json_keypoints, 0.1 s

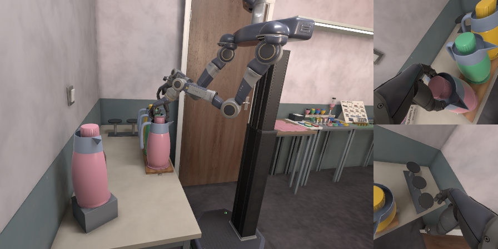R 404 -602 350, 0 1 -100, 65 -76 -1, 68, tips 15 5 124, 24 89 125, 6 88 125, -10 40 66, -21 39 60. L 494 -127 318, 0 1 -100, -87 49 1, 68, tips 15 -5 124, 23 -88 125, 6 -88 125, -10 -40 65, -22 -40 58. Base. Camera 668 1004 635, -28 -92 -29, -96 27 8
{"right": {"points": [403.4, -603.4, 470.4, 375.1, -568.4, 350.7, 432.1, -635.8, 350.1], "thumb": [15.1, 4.9, 124.4], "index": [23.6, 88.5, 125.2], "middle": [6.3, 88.0, 125.2], "ring": [-9.8, 40.5, 65.8], "little": [-21.4, 38.6, 59.8]}, "left": {"points": [494.4, -128.3, 438.4, 455.7, -105.7, 318.7, 532.7, -149.0, 318.2], "thumb": [14.8, -4.8, 124.4], "index": [23.4, -88.3, 125.3], "middle": [6.5, -88.1, 125.1], "ring": [-9.8, -40.2, 64.8], "little": [-21.7, -39.8, 58.3]}, "base": [0.0, 0.0, 0.000]}

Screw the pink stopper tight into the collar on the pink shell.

{"right": {"points": [403.9, -603.5, 470.2, 375.6, -568.5, 350.5, 432.6, -635.9, 349.9], "index": [23.6, 88.8, 125.2], "middle": [5.8, 88.3, 125.2], "ring": [-9.8, 40.4, 65.2], "little": [-21.2, 38.6, 59.8]}, "left": {"points": [494.9, -129.8, 438.0, 450.6, -124.6, 318.2, 538.3, -132.0, 317.8], "thumb": [14.9, -4.5, 124.4], "index": [23.3, -88.2, 125.4], "ring": [-9.8, -40.2, 65.5], "little": [-21.6, -39.8, 58.3]}, "base": [0.0, 0.1, 0.000]}
